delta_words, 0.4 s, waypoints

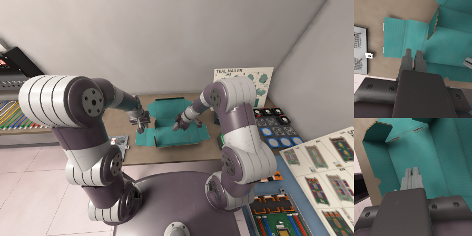R -14 611 396, -52 86 0, 5 3 100, 3. L -184 565 386, 3 98 18, 99 -5 11, 9. Base. Head -5 52. Camera 1547, 0 79 62, 100 0 0

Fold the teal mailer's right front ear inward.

R right 74 up 10 near 50 tipnear 2 cw 10 tipright 3 close 3 L right 94 down 22 away 9 tipleft 1 open 53 B500500500
